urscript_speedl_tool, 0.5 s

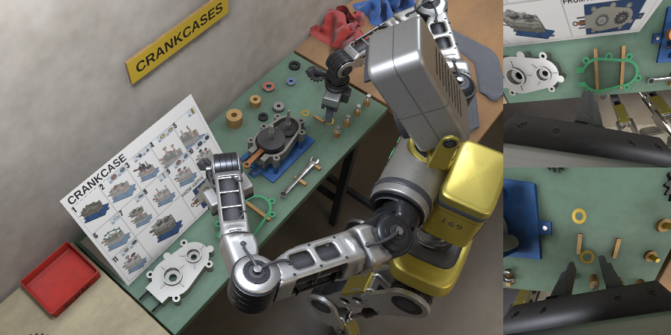R 238 1243 1039, 0 100 0, 35 0 94, 43. L -58 1151 636, 0 100 0, 86 0 51, 0. Base. Camera 1282, 0 83 56, 100 0 0

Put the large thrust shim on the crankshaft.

speedl(in_tool([0.000, 0.000, 0.046, 0.00, 0.00, 0.00]), a=5) # right
rq_move(155) # right
speedl(in_tool([0.000, 0.000, 0.000, 0.00, 0.00, 0.00]), a=5) # left
rq_move(255) # left
set_base([0.000, 0.000, 0.000])
